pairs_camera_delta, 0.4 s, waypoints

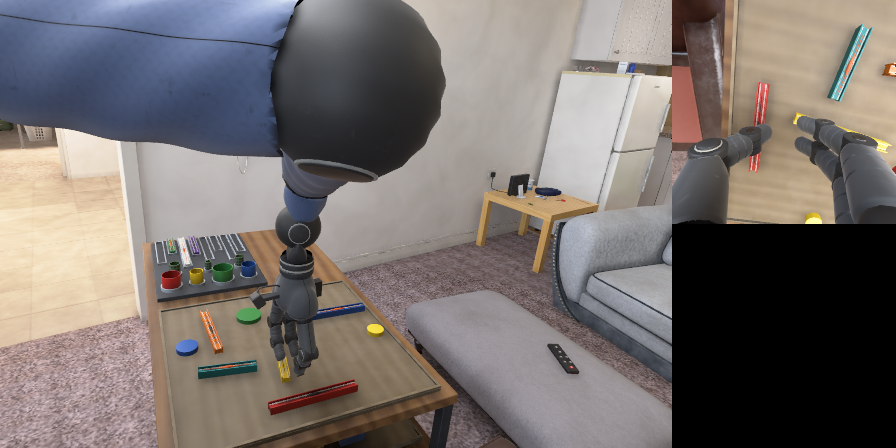R -80 249 834, -7 93 35, -49 -34 80, 30, tips 0 -27 177, 15 26 178, -15 26 179. Base. Camera 616, 5 -93 -35

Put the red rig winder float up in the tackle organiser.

position x=+22 y=+39 z=-26 rotation rx=-0.6 ry=+5.8 rz=+1.6 grip=-1 thumb thumb_x=+0 thumb_y=+0 thumb_z=+0 index index_x=+0 index_y=-1 index_z=+0 middle middle_x=+0 middle_y=+0 middle_z=+0 | base forward=+0 left=+0 turn_left=+0.0
